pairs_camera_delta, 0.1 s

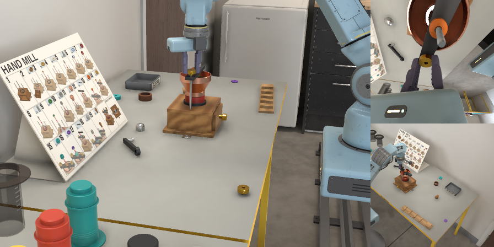R 28 -154 1457, -1 94 34, 94 -10 31, 24. Base. Camera 1312, 2 -94 -35

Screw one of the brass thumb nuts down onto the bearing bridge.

position x=+0 y=+3 z=-6 rotation rx=-0.5 ry=+24.8 rz=+9.2 grip=-7 | base forward=+0 left=+0 turn_left=+0.0
